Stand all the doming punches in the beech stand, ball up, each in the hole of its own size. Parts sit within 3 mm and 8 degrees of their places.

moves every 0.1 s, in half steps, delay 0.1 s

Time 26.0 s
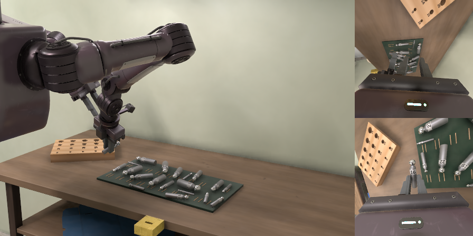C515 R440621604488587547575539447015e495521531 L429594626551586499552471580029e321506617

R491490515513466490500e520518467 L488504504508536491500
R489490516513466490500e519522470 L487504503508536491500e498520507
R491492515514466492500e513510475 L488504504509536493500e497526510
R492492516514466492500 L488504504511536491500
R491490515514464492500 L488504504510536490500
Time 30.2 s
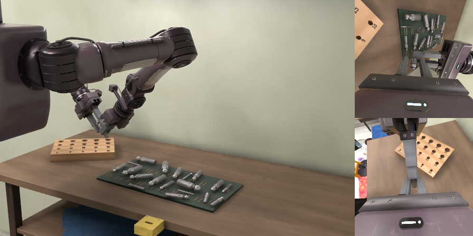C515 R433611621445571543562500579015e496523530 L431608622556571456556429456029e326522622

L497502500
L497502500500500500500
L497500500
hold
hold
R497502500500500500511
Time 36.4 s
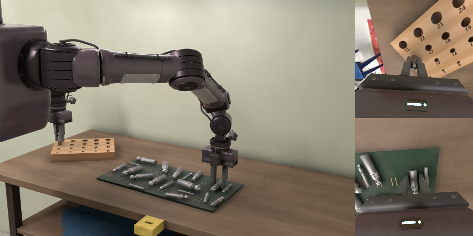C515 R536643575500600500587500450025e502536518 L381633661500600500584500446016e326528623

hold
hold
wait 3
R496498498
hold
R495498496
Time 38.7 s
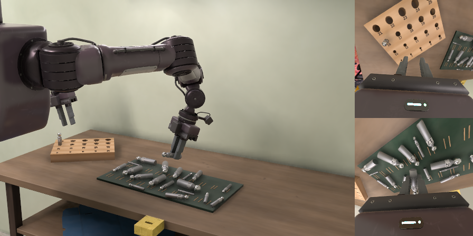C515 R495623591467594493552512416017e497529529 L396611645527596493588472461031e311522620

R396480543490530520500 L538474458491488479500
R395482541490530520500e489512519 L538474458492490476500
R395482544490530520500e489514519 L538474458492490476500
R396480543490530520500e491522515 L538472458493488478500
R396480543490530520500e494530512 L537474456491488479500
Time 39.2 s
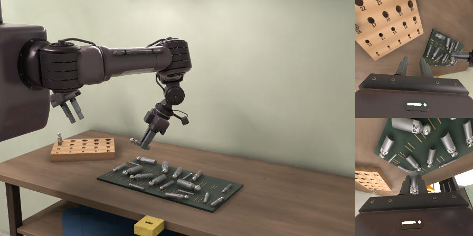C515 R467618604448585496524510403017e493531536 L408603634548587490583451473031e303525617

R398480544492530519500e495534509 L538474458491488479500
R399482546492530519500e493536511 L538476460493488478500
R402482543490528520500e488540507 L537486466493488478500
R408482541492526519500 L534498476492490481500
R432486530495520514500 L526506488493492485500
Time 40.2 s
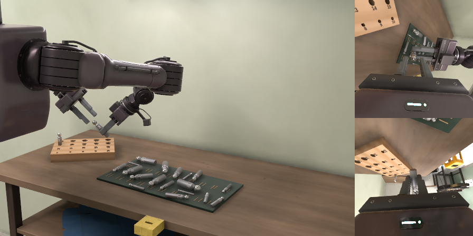C515 R432611620430571510486500401017e489545541 L422599622570571490570430490031e299532616

L497504500
L503510498
L512518496
L525528496
L532536495
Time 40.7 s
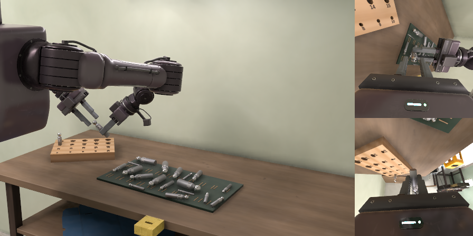C515 R432611620430571510486500401017e489545541 L425602621570571490570430490031e301533617

L526532495
L515520496500498497500
L503510498
L498504497500500500500
hold
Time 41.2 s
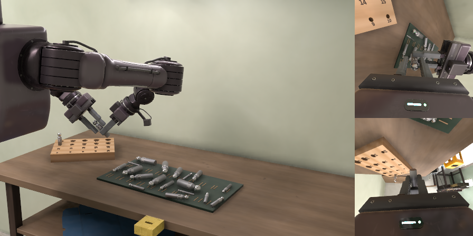C515 R432611620430571510486500401017e489545541 L430607621570570491570429490031e307537619

L497500500500500500469
hold
hold
hold
hold
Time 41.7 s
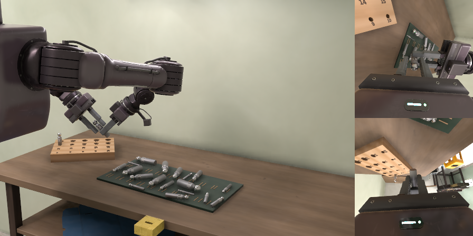C515 R432611620430571510486500401017e489545541 L431607621570571491570429490025e308537619

hold
R497500500500500500511
hold
hold
hold
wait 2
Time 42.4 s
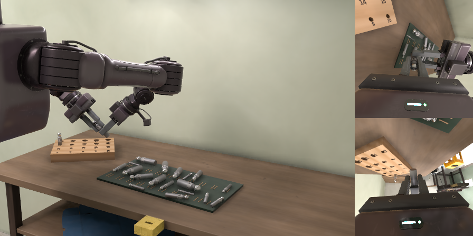C515 R432611620430571510486500401020e489545541 L430607621570571491570429490017e308537619

R498500497
R505494496 L493494501
R512490496502498499500 L487490503
R519490495504492495500 L479486506500500500500
R521494491503486490500 L471484512501502504500
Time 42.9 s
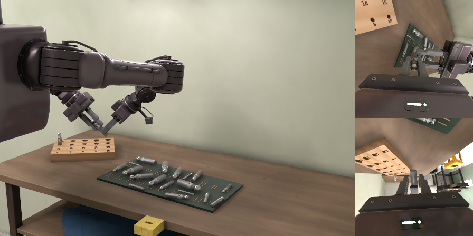C515 R434609620430571509488501401028e489544540 L429606621570571491570429490017e306536619

R515508491506478485500 L470492523503502510500
R511522491509472483500 L473504534504504515500e527478509
R508528491510472480500 L475516540505504519500e539474515
R509530493510472480500 L476520544504504522500e545482516
R510530490510470480500 L476520544504504522500e551484513
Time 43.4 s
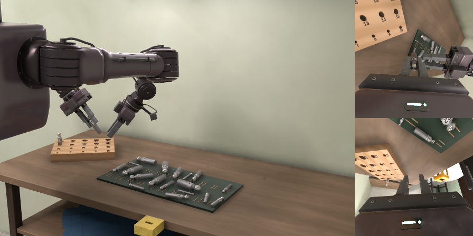C515 R439613618441581500511508401028e486537545 L422606630560580491578440486017e307531619

R510530490510470480500 L474518545506504521500e550480512
R508526491511470479500 L474516545506504521500e554478511
R508530491508470478500 L475518542504506522500e557486511
R509530493508470478500 L476516544506506521500e560488509
R511528494510470480500 L474518545506504521500e559486507
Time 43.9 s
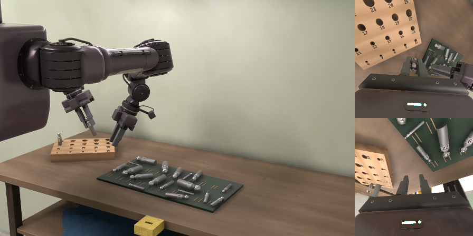C515 R442621616459591493541512410028e481533550 L416611642542591492588458480017e317527622

R509528493510470480500 L474518545504504522500
R509528493510470480500 L476516544504504522500
R511528494510470480500 L476516544506504521500
R511526494511470481500 L475518542506504521500
R511526494511472481500 L475520542506504521500
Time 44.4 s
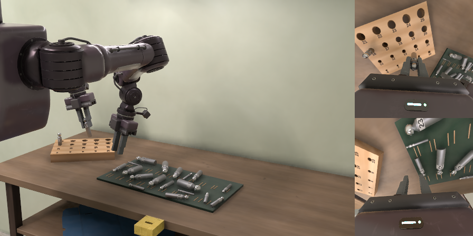C515 R446628614479597493568509427028e477531554 L410616655522597495594478475017e330524623

R509526495510472480500 L475522540505504519500
R509526495510472480500 L477528533505504519500
R508524497510472480500 L480532526505504519500
R505518496507480487500 L485524517504504515500
R503510498504488492500 L491514507502502509500
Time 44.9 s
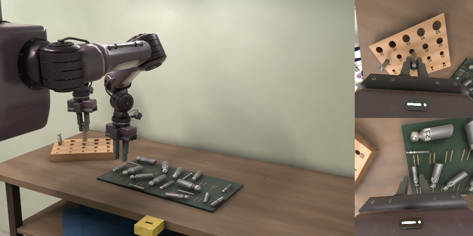C515 R449635613498600499585501448028e475529555 L405623665503600499595497470017e346526621

L494508502
R497500500502498499500 L494502499501500502500
L494500499
hold
hold
R497502500
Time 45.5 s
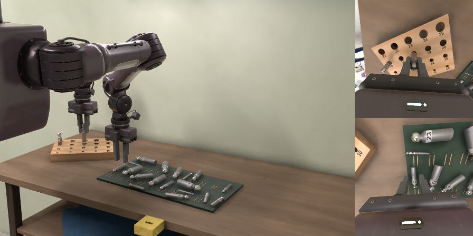C515 R450636613500600500587500451028e475529555 L405625665500600500595500470017e350527621

hold
R498504501 L495502496
hold
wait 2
R496502498 L498502497
R496506498 L498506497
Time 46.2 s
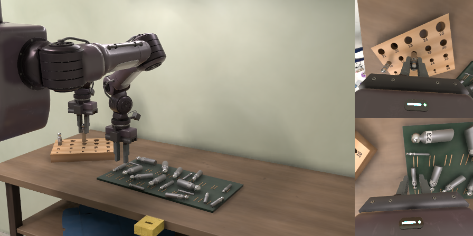C515 R450636613500600500587500451028e474529556 L404625665500600500595500470017e349527621

R496510498 L496510498
R496510498 L496512498
R496510498 L496512498
R496510498500502500500 L496512498
R496510498 L496512498
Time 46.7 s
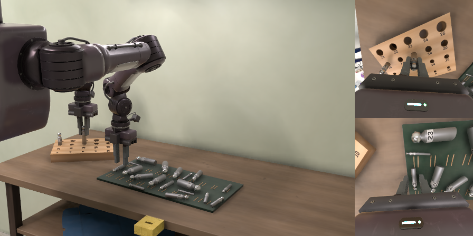C515 R450639613500600500587500451028e474531556 L405628665500600500595500470017e350529621

R497510500 L498512497
R497510500 L498510497
R497508500 L496510498
R499508498 L496512498
R499510498 L496512498
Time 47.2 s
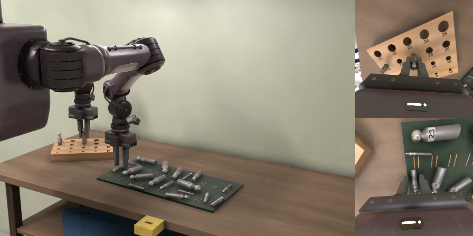C515 R449641613500600500587500451028e474532556 L405631665500600500595500470017e351530620

R497510500 L496510498
R497508500 L497508500
hold
L496500498502500499500
R497500500500500500472 L496498498502500499510
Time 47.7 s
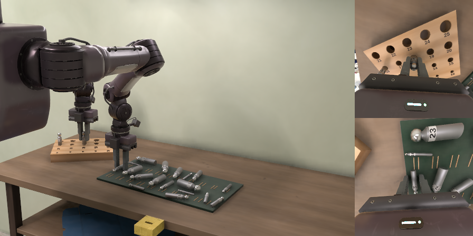C515 R449643613500600500587500451028e473534556 L405633665500600500595500470017e352532620

L496500498500500500508
hold
hold
hold
hold
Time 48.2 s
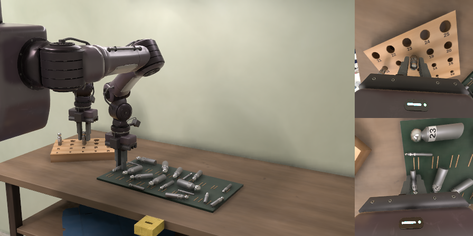C515 R449643613500600500587500451013e473534556 L405633665500600500595500470025e351532620

hold
hold
R499490498 L496494498
R497478500 L496482498
R496464498500506503500 L496466498
R493458498498514507500 L496454498
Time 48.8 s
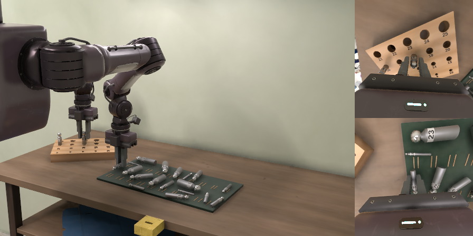C515 R449640613499600500587500450013e474532556 L405630665500600500595500470025e351531621

R493462498495522514500 L498450491499502496500
R493470498495530516500 L498454484498502494500
R490476497494532518500 L500466474495502491500
R485480497494532518500 L503474462495502487503
R481482495494532518500e524506479 L504478454492504483500
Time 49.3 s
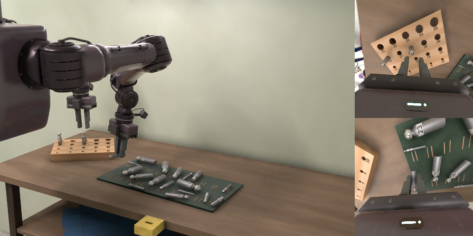C515 R448630613485599498571509430013e479530552 L406618661506600498595494468025e344523621

R474482492495532519500e526506475 L505480451491504482500e463488501
R474482492496532518500 L506480449491504482500
R474482492496532518500 L506480449492504481500
R477484493495532519500 L506480449492504481500
R475484494495532519500 L505480451491504482500
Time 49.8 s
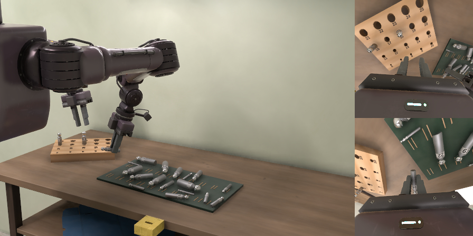C515 R442625611468595501544515411013e485532546 L408612647523597490591475466028e328521622

R475482494494530518500 L506480452491504482500
R475484494494530518500 L505480451492506483500
R475484494495532519500 L505480451494506482500
R475484494495532519500 L506480449492504481500
R478482494496532518500 L506478449491504482500
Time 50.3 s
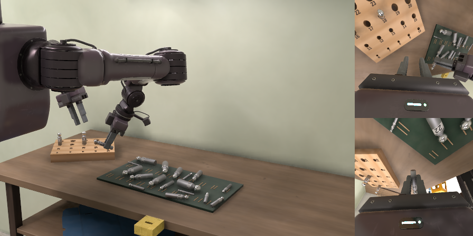C515 R436621610452588508512515402013e491538538 L410606634538591482583458464028e315523621

R476482496496532518500 L505478451491504482500
R476482496494532518500 L505480451492504481500
R476482496494532518500 L505480451492504481500
R476482496495532519500 L503480452491504482500
R478484494495532519500 L507482454491504482500
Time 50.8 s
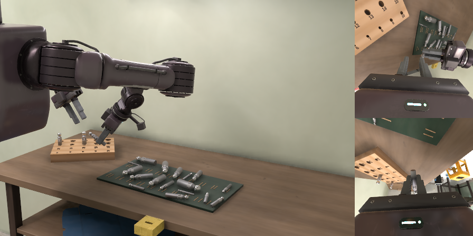C515 R430616608442579520479509403013e496544529 L413600620552581474573442465028e304526618

R479484496496530518500 L512492460492506483500
R480484498497528515500e514510459 L515504468492504483500
R486488498497522512500 L514510482495502487500
R489494499499512508500 L508512491498502491500
R493498498498506504500 L502508496
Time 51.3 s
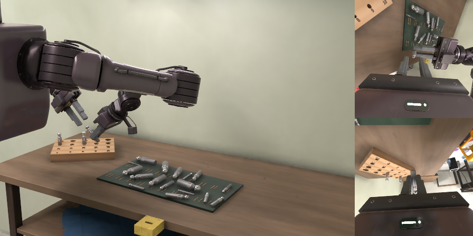C515 R426611608438572532456502410013e499548520 L416599612562572468564430467028e300531616

L499504498499500498500
hold
hold
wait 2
L502508496
L511516491
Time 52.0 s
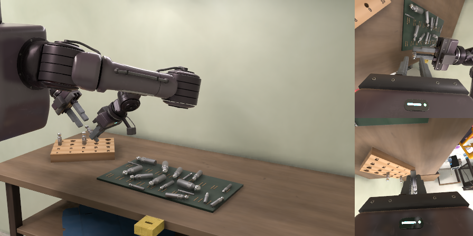C515 R426611607438571533453500412013e500549519 L417600612563570467562429467028e300532616

L521526488
L529534485e549510520
L525530486e545508518
L514520489e534504511
L504510495500500500500e526502510
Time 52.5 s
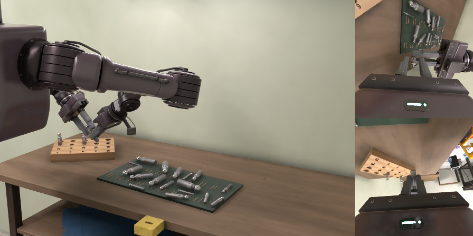C515 R426611608437571533453500412013e500549519 L424607609563570467562429467028e306534619

hold
hold
L496502498500500500472
hold
hold
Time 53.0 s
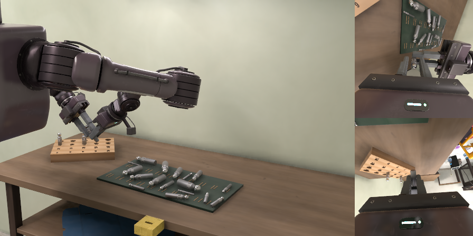C515 R426611607438571533453500412013e500549519 L424608608562571466562429467028e308534619

L497500500
hold
hold
R497502500502500499512
hold
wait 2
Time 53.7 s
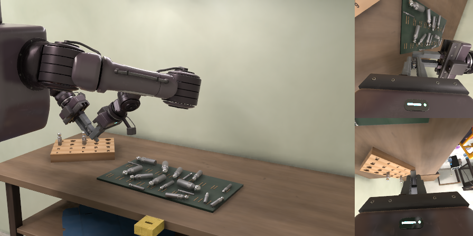C515 R426611608438571533453500412013e500549519 L425608608562571467562429467013e308534619

hold
R497500500500500500500
hold
R504494495 L493496501
R516486488499502498500 L488490504
R538486478495508496500 L481486512501500502500
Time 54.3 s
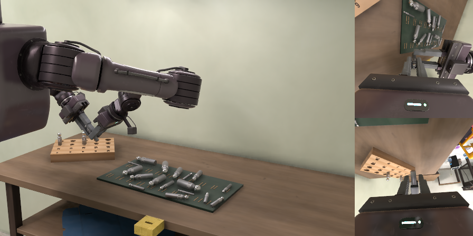C515 R427610607438571533453500412025e500549518 L424607608562571466562429467013e307534619

R560494466491516495500 L479484519502500503500
R574508455485524494500 L482492529506500508500
R583518450481530492500e516478429 L488506537508500514500
R586524448480532490500 L495516542509500518500
R587524450479532489500 L496518546510500520500
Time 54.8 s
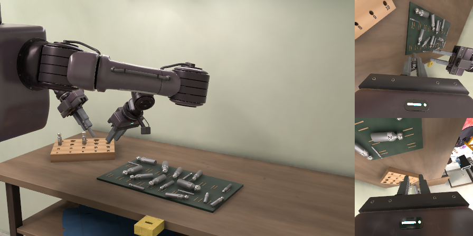C515 R446611596449578536435493424025e504544504 L420606616556577470568436464013e307531619

R585524449480530490500 L496518546510500520500
R585524449480530490500 L494518548510500520500
R585524446480532490500 L496518546512500519500
R585522446479532489500 L496520546512500519500
R585522446479532489500 L496520546510500520500
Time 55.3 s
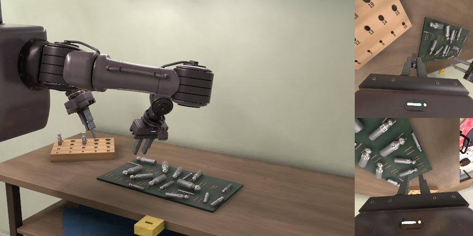C515 R471617582467589532415487449025e505541490 L420611629541589478578454458013e320526622

R586522448481530489500 L496518546510500520500
R587524445481530489500 L496516546512500519500
R584522445480532490500e497490477 L494516545512500519500
R584522445480532490500e499488486 L493516546510500520500
R585520446479532489500 L493518546510500520500
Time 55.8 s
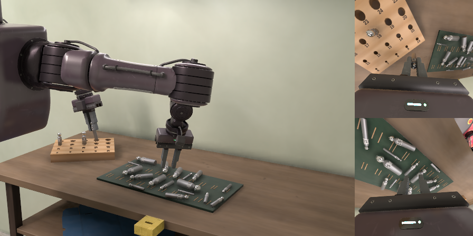C515 R496623567484596522403489479025e504539481 L420615642523597487585474454013e335523622

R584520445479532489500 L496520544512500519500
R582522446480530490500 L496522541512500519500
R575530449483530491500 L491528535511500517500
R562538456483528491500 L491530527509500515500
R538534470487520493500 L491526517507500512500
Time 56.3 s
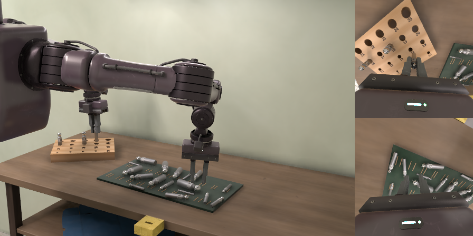C515 R519631552497600506401496510025e504538480 L419622654505600497588494453013e352524620

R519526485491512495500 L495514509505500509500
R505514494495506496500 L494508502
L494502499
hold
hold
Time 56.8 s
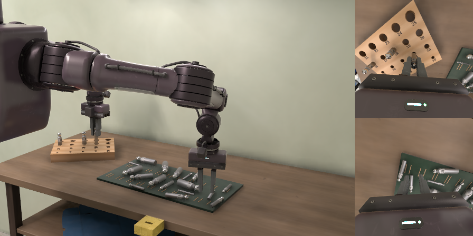C515 R523636549500600500402500518025e504540483 L419625656500600500588500453013e359526618

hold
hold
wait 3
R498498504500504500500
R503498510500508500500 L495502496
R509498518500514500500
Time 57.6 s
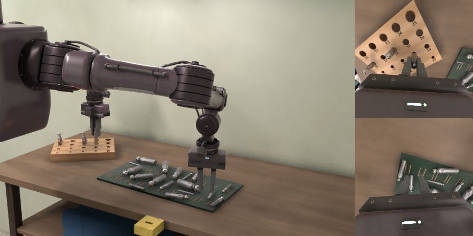C515 R523635550500600500402500519025e504540484 L419625656500600500588500453013e359526618

R513500523500518500500 L495502496502498499500
R510500520500516500500
R505500513502510499500 L495500496
R499498506502504499500
hold
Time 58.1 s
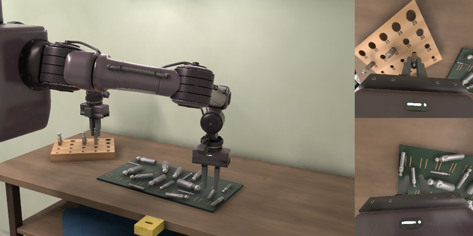C515 R527635555500600500405500532025e505541489 L418625656500600500589500453013e357526618

hold
hold
R497502500 L496502498
R497506500 L496506498
R498508497 L496510498
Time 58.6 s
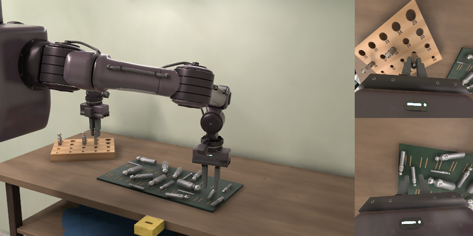C515 R527635555500600501405500532025e505541489 L418625655500600500588500453013e357526618

R498510497498500501500 L496512498
R497510500 L497512500
R496510501 L497512500
R496510498 L496512498
R496510498 L496512498500500500500
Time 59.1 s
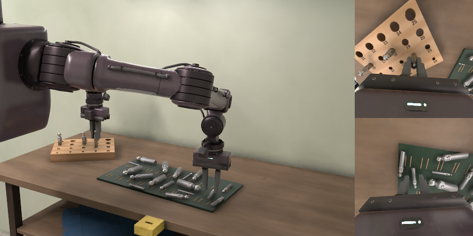C515 R527638555500600500405500532025e505542490 L419628655500600500588500453013e358528618

R497510500 L496516498
R497510500 L496512498
R496510498 L496510498
R496510498 L496510498
R496510498 L496512498
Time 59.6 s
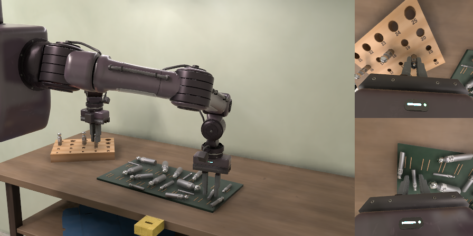C515 R527641555500600500405500532025e505543491 L419631655500600500588500453013e359530618

R497510500 L496512498
R497508500 L496510498
hold
R494500499
R494500499502500499475 L496500498500500500510
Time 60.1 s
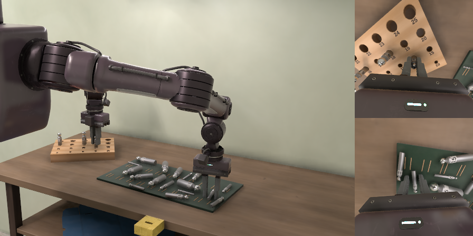C515 R527643555500600500405500532025e505544491 L419634655500600500588500453013e360532617

L496500498500500500508
R497500500500500500500
hold
hold
R496500498
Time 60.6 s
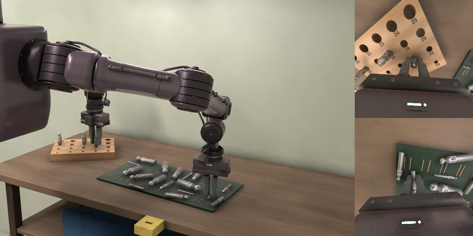C515 R527643555500600500405500532010e505544491 L419634655500600500588500453021e360532617

hold
hold
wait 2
R496500495
hold
R496500498
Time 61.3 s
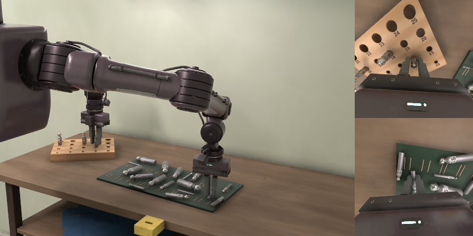C515 R527643555500600500405500532009e505544491 L419634655500600500588500453021e360532617

hold
hold
R497488500 L496492498
R494474499 L496482498
R490454503504494502500 L494464499
R479440509508484504500 L495452496
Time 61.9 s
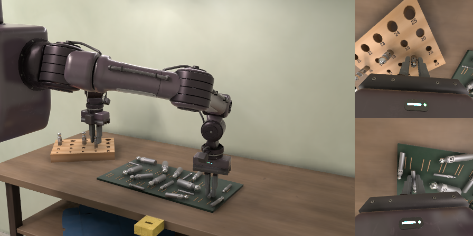C515 R527640555500600500405500532009e505543490 L419632655500600500588500453021e359531618

R456446522514476505500 L494450489498500497500
R433460534518472506500e501484484 L492456481495500491500
R419474543519470508500e500492490 L491468472493500488500
R411480549519468508500e499500496 L492476463491500485503
R407486547519468508500 L493478455489500483500e449504512
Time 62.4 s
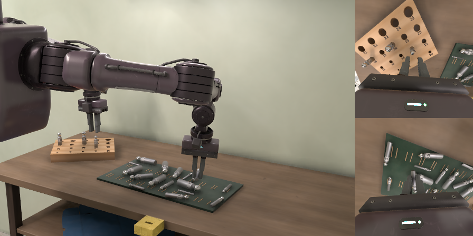C515 R514628562493599513401492510009e504539484 L418619652506600497588494453021e351523620

R409484549519468508500 L496476455490500480500e449504509
R409484546519468508500 L493478455490500480500
R407484547519468508500 L493478455490500480500
R407484547519468508500 L493476455490500480500
R407484547519468508500 L492476458490500480500
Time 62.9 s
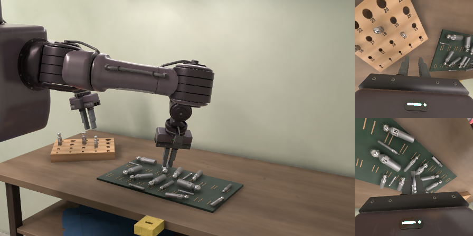C515 R490624575480594526404486477009e505540486 L417613640523597488585474455024e332523622

R409484546519468508500 L492476458491502482500
R408484544519468508500e501504527 L493478455489502483500
R408482544521468507500 L493478455488500481500
R408482544521468507500 L491476456490500480500
R408482544519468508500 L492476458490500480500
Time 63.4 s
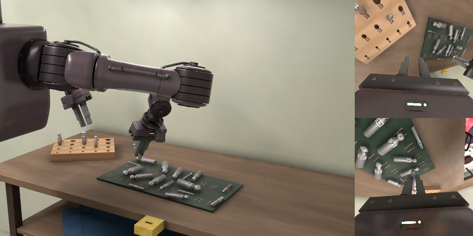C515 R465619588464587534417487446009e505542495 L416606628539589479579455458024e316526621

R408484544519468508500 L494476457488500481500
R408484544519468508500 L494478457488500481500
R409482543519468508500e491508547 L496480460491500482500
R411482542519470508500 L503492465491500482500
R418484538518472506500 L509504473491500482500
